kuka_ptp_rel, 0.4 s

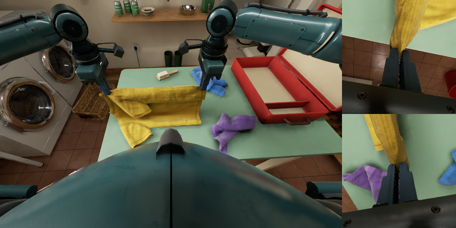R joints 94 34 -90 99 94 -91 -28, 460 -119 173, 0 1 -100, 100 6 0, 4. L joints 89 53 -85 108 91 -95 -32, 438 231 170, 0 0 -100, -100 -6 0, 4. Torso joints 379. Base. Head 0 54. Camera 102 0 497, 58 0 -81, 0 -100 0

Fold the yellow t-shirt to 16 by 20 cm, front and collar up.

R: PTP_REL {A1 -1.73, A2 -1.46, A3 -0.74, A4 -4.08, A5 -1.66, A6 1.38, A7 -2.67}
R: GRIP(3.9)
L: PTP_REL {A1 -1.68, A2 -1.76, A3 -0.74, A4 -3.96, A5 -1.87, A6 1.67, A7 -2.31}
L: GRIP(3.5)
